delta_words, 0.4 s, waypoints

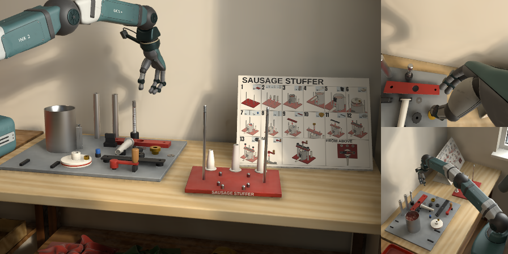R -139 323 1760, -29 93 -21, 65 35 68, 36, tips 15 19 124, 21 70 125, 4 71 125. Base. Camera 1391, 0 25 97, 100 -1 0

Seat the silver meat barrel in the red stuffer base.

R left 154 up 8 away 31 tipnear 8 ccw 18 tipleft 3 close 2t500502500i500502500m500501501 B500500500
